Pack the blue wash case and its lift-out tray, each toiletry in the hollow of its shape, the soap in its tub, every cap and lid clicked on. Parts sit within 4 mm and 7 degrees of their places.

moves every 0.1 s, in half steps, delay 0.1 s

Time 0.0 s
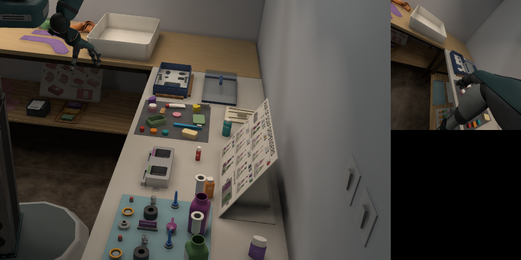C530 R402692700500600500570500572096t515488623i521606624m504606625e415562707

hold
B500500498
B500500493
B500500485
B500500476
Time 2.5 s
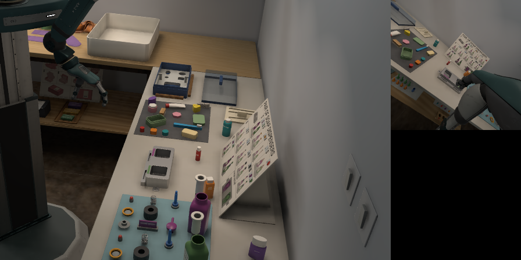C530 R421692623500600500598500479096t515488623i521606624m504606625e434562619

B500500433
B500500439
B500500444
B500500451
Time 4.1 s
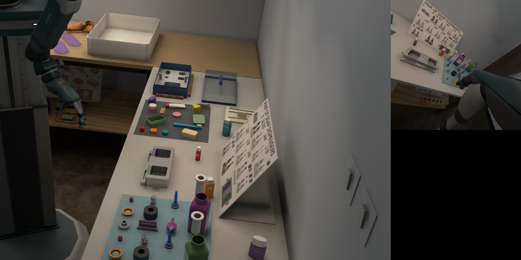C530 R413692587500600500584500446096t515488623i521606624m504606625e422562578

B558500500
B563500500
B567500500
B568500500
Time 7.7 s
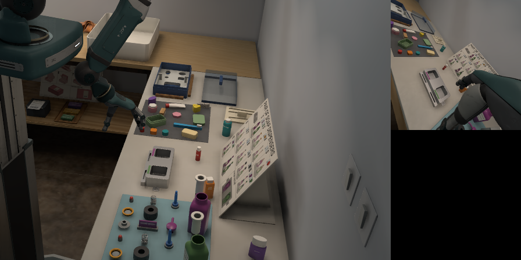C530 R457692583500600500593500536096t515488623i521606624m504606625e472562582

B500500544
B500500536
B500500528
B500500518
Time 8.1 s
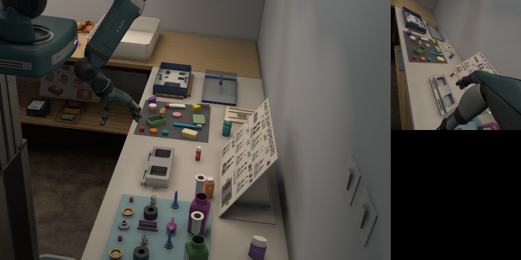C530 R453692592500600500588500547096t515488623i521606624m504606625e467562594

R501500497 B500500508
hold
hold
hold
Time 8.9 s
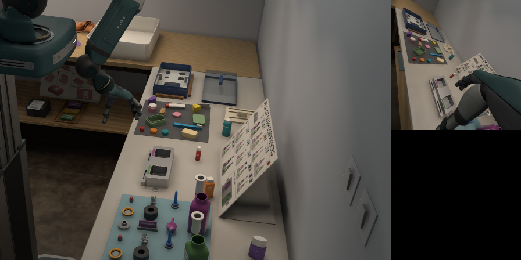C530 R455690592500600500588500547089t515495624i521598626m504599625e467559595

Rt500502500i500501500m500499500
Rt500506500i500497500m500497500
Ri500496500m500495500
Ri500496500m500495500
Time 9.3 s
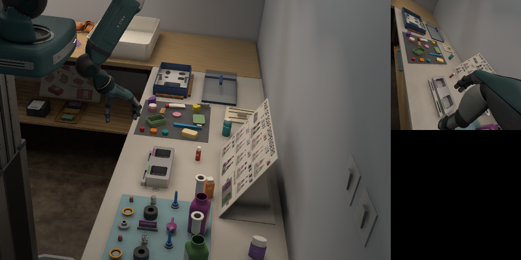C530 R455690592500600500588500547075t515503624i521592626m504593625e467558594

Rt500501500i500501500m500499500
R505500496500502500500t500505500i500498500m500499500
R514500490500506500500t500504500i500496500m500495500
R534500475500514500500m500495500
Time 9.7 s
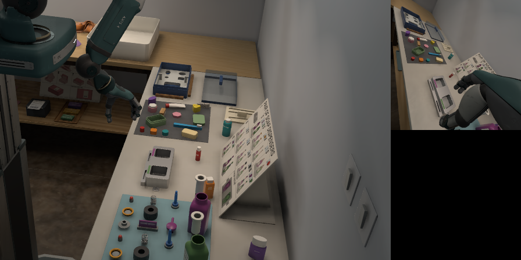C530 R455690592500600500589500546067t515507624i521589626m504589625e467558594

R564500451500526500500t500501500i500501500m500499500
R589500430500536500500t500506500i500497500m500499500
R603500420500538500500t500501500i500498500m500499500
R606500415498534501500t500503500m500498500
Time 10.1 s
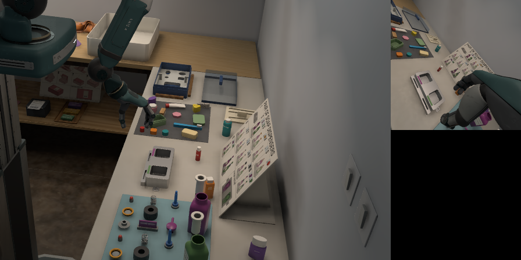C530 R470690581500600500597500526060t515511624i521586626m504586625e471555580

R606498415497530499500t500497500m500499500
R607498414497528499500
R607498412498526501500
R607498412498522501500
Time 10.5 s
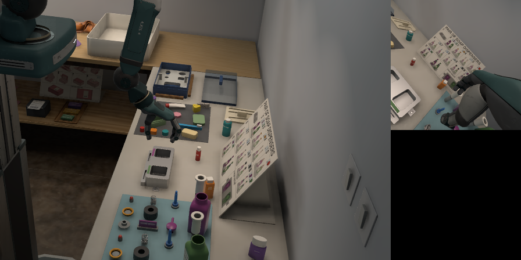C530 R493690564500600500600500504060t515510624i521585626m504584625e473550561

R606498415497520499500
R604498416499518498500
R604500416499516498500
R606500415497514499500
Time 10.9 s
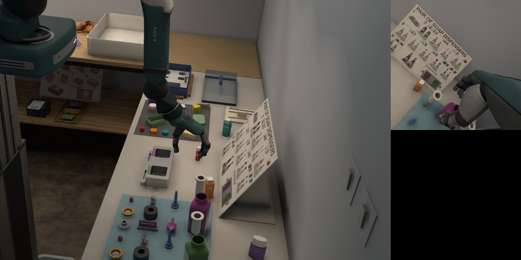C530 R516690546499600499599501490060t515509624i521585626m504584625e472550549

R606500415497512499500
R604498416497512499500
R604498416499510498500
R604500417499510498500
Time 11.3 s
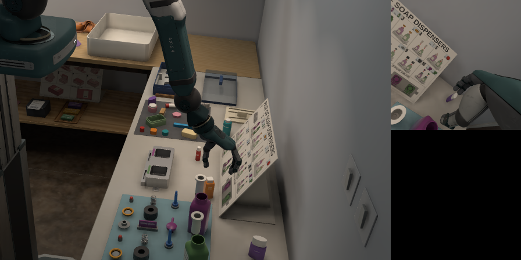C530 R538690529499600499598501481060t515509624i521585626m504584625e473556540

R604500417499508498500
R601500421497508499500
R596500426499506498500
R581500437499504498500
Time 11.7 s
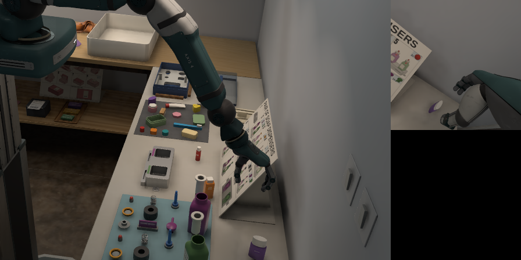C530 R561690512499600498597501474060t515509624i521585626m504584625e475569533

R554500458499502498500
R530500476499502498500
R514500490
hold
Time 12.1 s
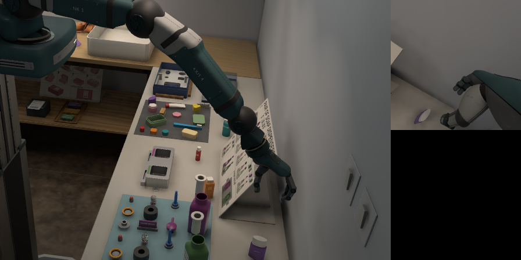C530 R571690503499600498596501472060t515509624i521585626m504584625e476583530

hold
hold
R501506502e500506500
R501518502e500518500
R498532501e500532500
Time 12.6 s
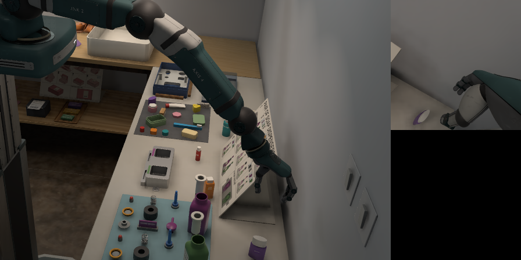C530 R571690503499600498596500472060t515509624i521585626m504584625e476584530

R500544500e500542500
R500554500e500554500
R500552500e500552500
R500546500e500546500
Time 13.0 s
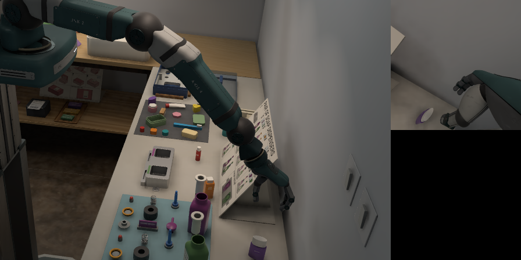C530 R571699504499600498596500472060t515509624i521585626m504584625e476593530

R500542500e500544500
R500538500e500540500
R500534500e500534500
R500530500e500530500
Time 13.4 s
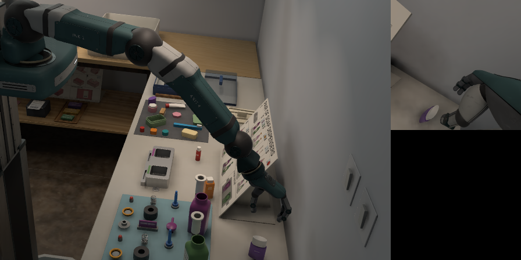C530 R571709504499600498596500472060t515509624i521585626m504584625e476603530

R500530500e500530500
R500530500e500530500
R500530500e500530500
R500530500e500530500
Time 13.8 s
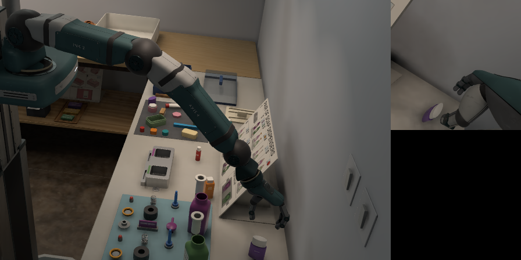C530 R571716504499600498596500472060t515509624i521585626m504584625e476609530

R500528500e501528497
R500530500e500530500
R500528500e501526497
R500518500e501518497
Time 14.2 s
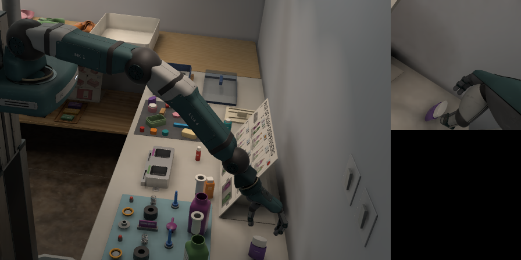C530 R571722504499600498596500472060t515509624i521585626m504584625e476616530

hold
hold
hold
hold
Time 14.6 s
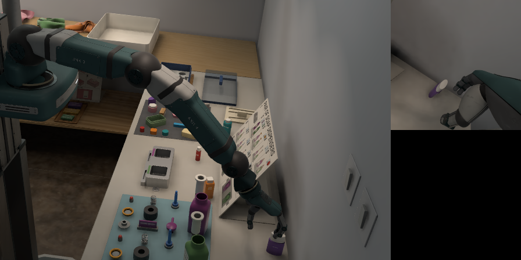C530 R571724504499600498596500472060t515509624i521585626m504584625e476618530

hold
R499500498 B504500502
B514500505
B526500508
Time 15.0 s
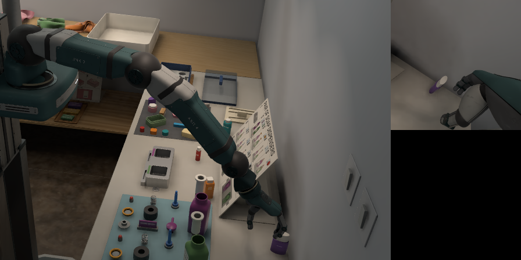C530 R572724504499600498596500472060t515509624i521585626m504584625e477618530

R504506499 B531500509
B524500507
hold
hold
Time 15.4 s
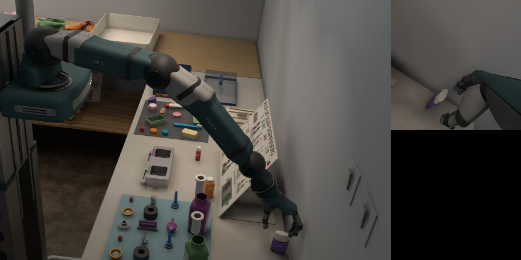C530 R585725507499600498597501474060t515509624i521585626m504584625e488618531

hold
R503502501
hold
hold
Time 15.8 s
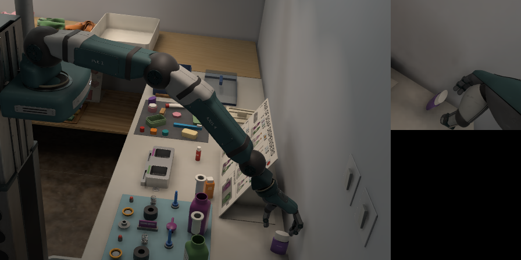C530 R584724507499600498597500474060t515509624i521585626m504584625e488618532

hold
hold
hold
R506500505502502499500t500501500m500499500
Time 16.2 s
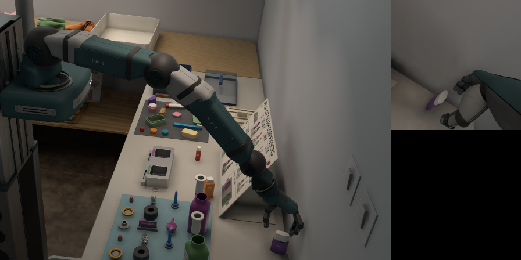C530 R584724507499600498597500474060t515509624i521585626m504584625e488618532

R511500509504504499500t500506500i500497500m500498500
R519504513506506498500t500503500m500497500
R521508514508508498500t500504500
R518526511t500499500
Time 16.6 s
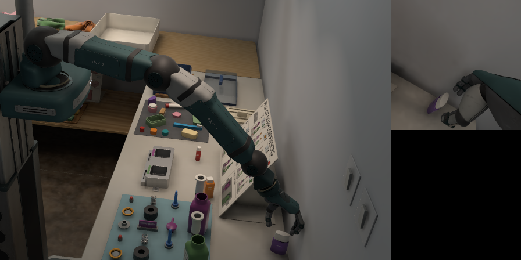C530 R586724509500600501596500472053t515513624i521583626m503579626e488620532

R513544509t500504500i500495500m501495500
R510552505t500504500m501495500
R510546505i500495500m501495500
R506528505t500504500i500494500m500495500
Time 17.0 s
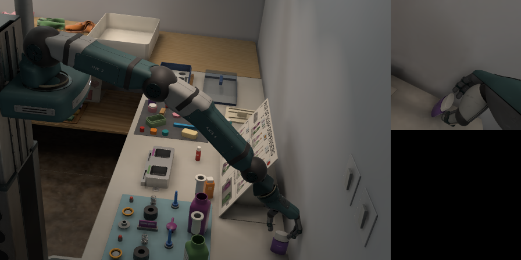C530 R587731510502600503595499469044t515515624i521579626m504569625e488630533

R503512503t500504500i500494500m500496501
Rt500505500i500494500m500496500
Rt499500500i500499500m500495500
Rm500494500
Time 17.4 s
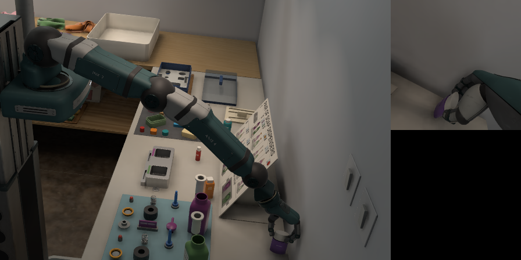C530 R588735510501600503595500470035t515518625i521573626m504563626e487636534

hold
Rt500501500m501494500
Rm500494500
R500498500m500494500
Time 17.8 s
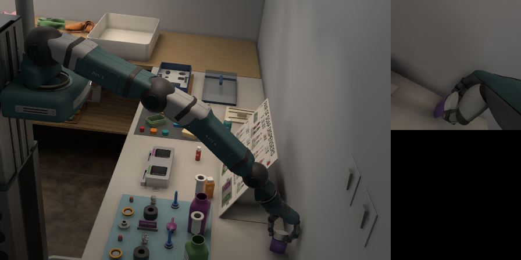C530 R588735510501600503595500470034t515517625i521573626m504558626e487637534

R500488500t501504500i500497500m500499499
R500476500t501509499i500495499m500499498
R500456500t501510498i500493498
R500446500t500510498m500498499
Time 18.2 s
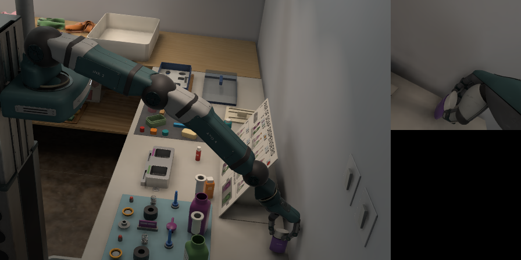C530 R588733510501600503595500470030t515519625i521573626m504554625e487633533

R500456500i500492498
R498476501
R500490500t501509499
hold
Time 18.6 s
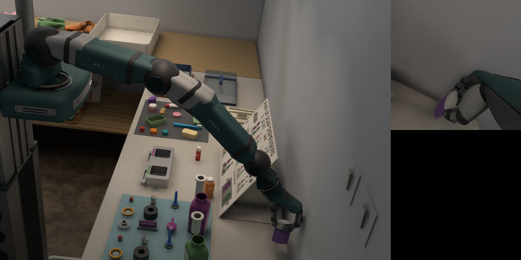C530 R588724510501600503595500470028t514520624i522573625m504553624e488622533

hold
hold
R494492500
R483480499
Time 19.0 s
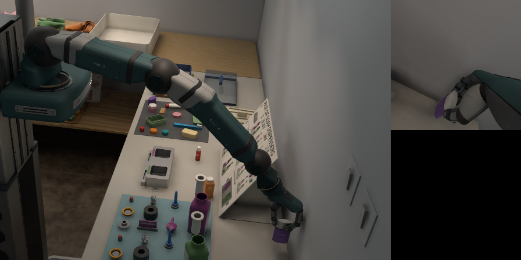C530 R588724510501600503595500470028t514520624i522573625m504553624e488622533

R462454499500502500500
R439432500
R427416500500504500500t502510498i499491498
R422412499501504502500t502511498i499490498m500499499
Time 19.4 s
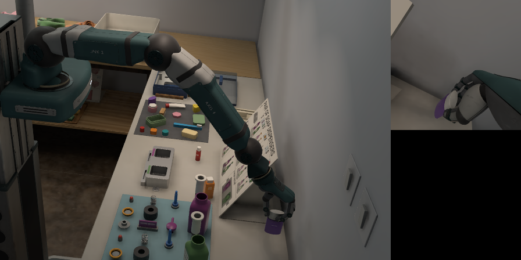C530 R578713510501600502595499469028t514520624i522573625m504553624e487605532

R423412501501504502500t502513498m501498499
R422414505501504502500i499489498
R419422523501500502500
R418432546501496504500
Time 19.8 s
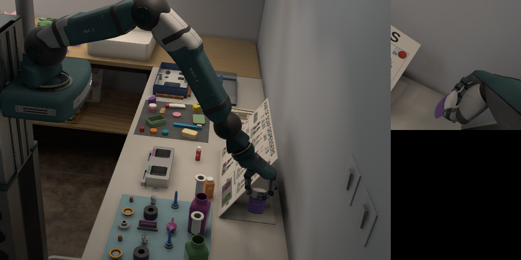C530 R562695511502600503594499466027t515521624i521573625m505552624e479579533

R426458579501490504500
R438484605501484502500
R453508617501480502500
R464522622501478502500
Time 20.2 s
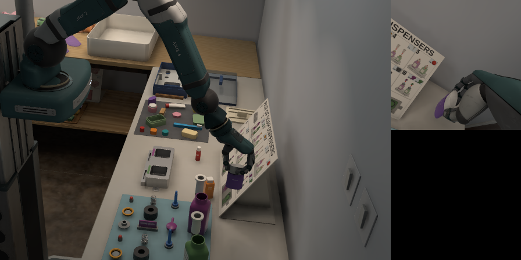C530 R547687529501600503597499474027t515521624i521573625m505552624e470563540

R469528623500476500500
R469528625500476500500
R470528627501476502500
R470528627501474502500
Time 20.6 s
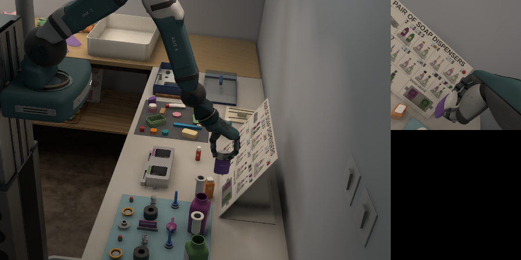C530 R540693554501600503600499492027t515521624i521573625m505552624e471562551

R469528625502474499500
R469528625502474499500
R470528627502472499500
R470528627502472499500
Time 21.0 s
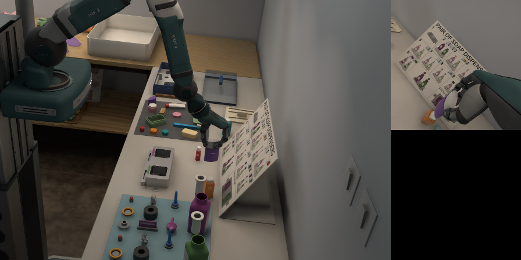C530 R533699579500600503599500511027t515521624i521573625m505552624e473565564

R468528625502472499500
R468526625502474499500
R468528625502474499500
R468528625500474500500
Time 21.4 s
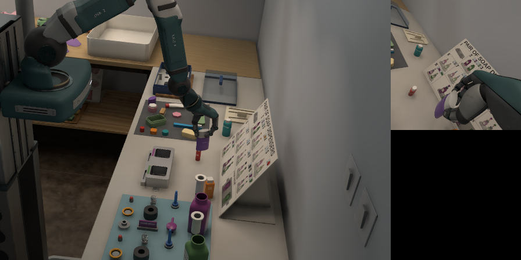C530 R527705605500600503595499531027t515521624i521573625m505552624e473569578

R468528625500474500500
R468530625502474499500
R467540623502476499500
R468554621502476499500
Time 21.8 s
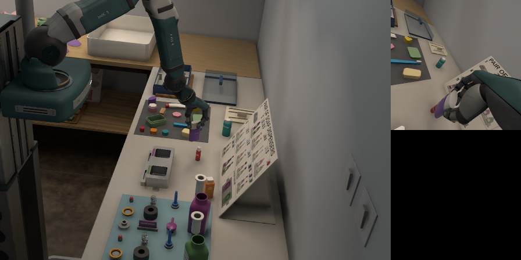C530 R520712630499600503587499549027t515521624i521573625m505552624e471576593

R472572607502480499500
R477582587502484499500
R484568555502490499500
R490544528
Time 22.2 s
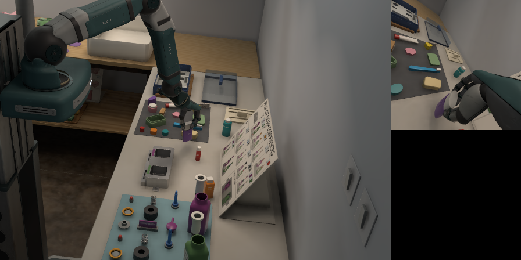C530 R515727651499600503580499560027t515521624i521573625m505552624e470591607

R497520509
R499508503500500500500
hold
hold
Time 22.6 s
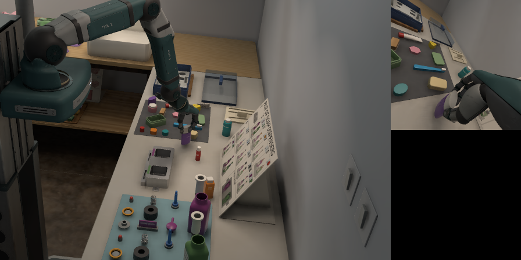C530 R514732653499600503579499561027t515521624i521573625m505552624e470597609

hold
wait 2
R500502500
R500506500
R502510499501502502500
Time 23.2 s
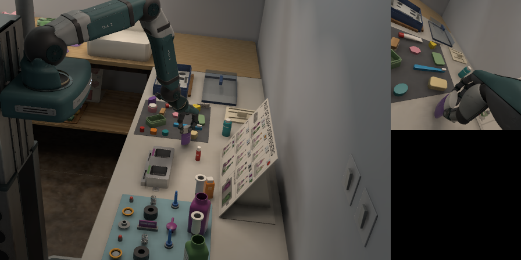C530 R514732653499600503579499561027t515521624i521573625m505552624e470598609

R501510497
R499510498
R500510500
R500510500
